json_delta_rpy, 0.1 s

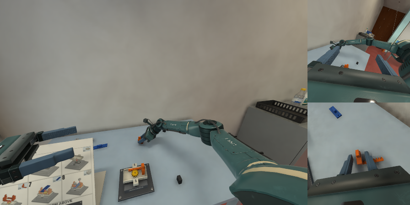R 658 -236 832, 44 55 -71, 78 -62 0, 36. L 400 49 1164, 9 -99 -7, -99 -9 12, 110. Base. Camera 111 -44 1359, 81 -44 -39, -48 -88 0

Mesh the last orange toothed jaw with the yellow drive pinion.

{"right": {"grip": 0.02}}
